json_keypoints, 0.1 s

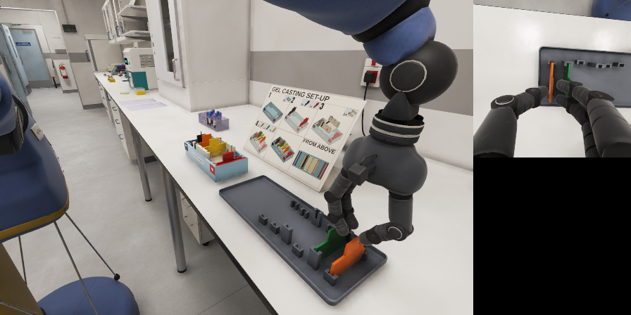R 567 -844 107, 0 6 -100, 13 99 6, 13, tips 0 -18 177, 15 17 178, -15 17 178. Base. Camera 199 -951 397, 58 70 -42, 77 -64 -1
{"arm": {"points": [566.5, -851.2, 226.7, 565.0, -860.8, 106.0, 569.1, -828.0, 107.9], "thumb": [0.0, -18.4, 176.5], "index": [15.2, 17.2, 178.0], "middle": [-15.2, 17.2, 178.2]}, "base": [0.0, 0.0, 0.000]}

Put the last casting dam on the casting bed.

{"arm": {"points": [566.5, -850.3, 222.0, 565.0, -859.8, 101.2, 569.1, -827.2, 103.1], "thumb": [0.0, -18.0, 176.6], "index": [15.2, 16.8, 178.3], "middle": [-15.2, 16.8, 178.4]}}
